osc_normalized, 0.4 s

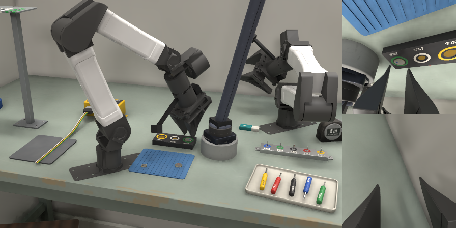R 256 -261 981, 83 19 -52, 49 -68 54, 75. L 83 52 876, 12 -48 -87, 97 24 0, 31. Camera -830 567 1368, 83 -41 -38, -45 -89 0

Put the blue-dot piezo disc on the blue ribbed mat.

[0.000, 0.000, 0.000, 0.000, 0.000, 0.000, -1.00, 0.001, -0.008, -0.015, -0.007, -0.003, -0.005, 0.17]
